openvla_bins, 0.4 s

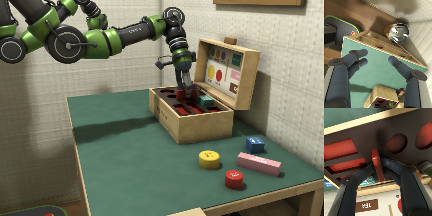R 83 -50 992, 18 89 42, -18 -39 90, 6, tips 0 -10 144, 12 11 146, -12 14 146. L -278 -263 1329, 1 94 34, 80 -21 56, 45, tips 0 32 145, 12 -31 146, -12 -31 146. Base. Camera 397, 0 -94 -34

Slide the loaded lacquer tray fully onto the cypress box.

134 132 117 128 131 129 0 128 127 129 128 128 128 128 127 127 128 128 128 128 128 128 92 128 128 128 128 128 128 128 128 128 128 128 128
